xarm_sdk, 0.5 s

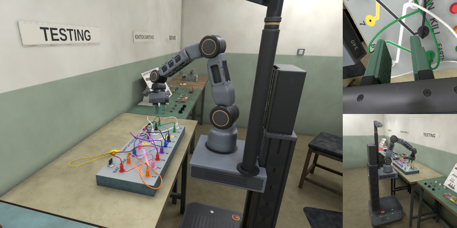R 400 -40 159, -14 32 -94, 97 -15 -20, 29. Base. Camera 35 958 532, 27 -90 -34, -96 -29 2
arm.set_servo_cartesian([400.5, -40.0, 159.0, -168.0, -17.0, 77.6])
arm.set_gripper_position(261)
base.move(0.0, 0.0, 0.0)

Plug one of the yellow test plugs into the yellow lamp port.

arm.set_servo_cartesian([475.6, 55.5, 155.6, -168.5, -5.4, 66.4])
arm.set_gripper_position(144)
